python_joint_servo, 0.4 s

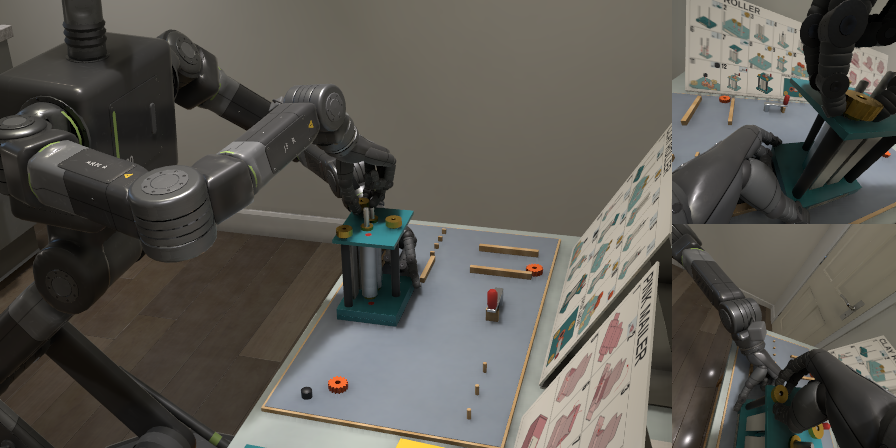R joints 93 24 -82 102 81 -62 16, 457 48 169, 0 0 -100, 44 90 0, 17, tips 12 30 124, 24 63 125, 6 60 124, -9 40 61, -21 39 55. L joints 35 43 -50 110 42 -37 72, 487 55 27, 2 -77 -64, -100 -2 -1, 67, tips 16 8 124, 16 -104 124, 6 -45 63, -10 -43 56, -22 -42 51. Torso joints 251. Base. Camera 895 -1253 821, -31 84 -45, 94 32 -6
right.servo_j([1.626, 0.425, -1.431, 1.780, 1.411, -1.078, 0.274])
right.gripper.move(0.017)
right.move_thumb(0.012, 0.030, 0.124)
right.move_index(0.024, 0.063, 0.125)
right.move_middle(0.006, 0.060, 0.124)
right.move_ring(-0.009, 0.040, 0.061)
right.move_little(-0.021, 0.039, 0.055)
left.servo_j([0.616, 0.745, -0.871, 1.923, 0.741, -0.643, 1.261])
left.gripper.move(0.067)
left.move_thumb(0.016, 0.008, 0.124)
left.move_index(0.016, -0.104, 0.124)
left.move_middle(0.006, -0.045, 0.063)
left.move_ring(-0.010, -0.043, 0.056)
left.move_little(-0.022, -0.042, 0.051)
torso.move(0.251)
base.move(0.000, 0.000, 0.000)

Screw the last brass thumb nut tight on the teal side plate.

right.servo_j([1.720, 0.284, -1.530, 1.895, 1.025, -1.462, 1.367])
right.gripper.move(0.002)
right.move_thumb(0.018, 0.042, 0.121)
right.move_index(0.023, 0.055, 0.123)
right.move_middle(0.006, 0.059, 0.123)
right.move_ring(-0.009, 0.041, 0.057)
right.move_little(-0.021, 0.040, 0.052)
left.servo_j([0.620, 0.744, -0.873, 1.919, 0.749, -0.649, 1.261])
left.gripper.move(0.052)
left.move_thumb(0.017, -0.019, 0.127)
left.move_index(0.014, -0.083, 0.129)
left.move_middle(0.006, -0.045, 0.062)
left.move_little(-0.021, -0.041, 0.052)
